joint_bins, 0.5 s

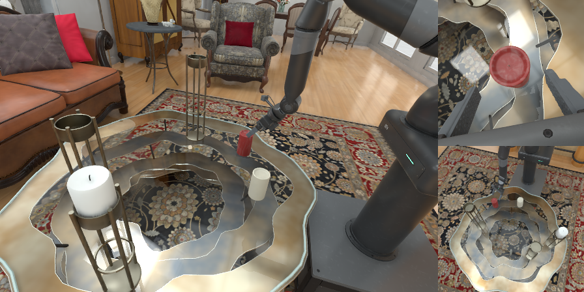R joints 15 64 -8 117 -6 -36 13, 563 -217 579, 53 -22 -82, -39 -92 0, 92. Camera 532 719 1109, 17 -81 -57, -96 -26 8

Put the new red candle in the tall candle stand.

129 137 129 116 128 131 128 212
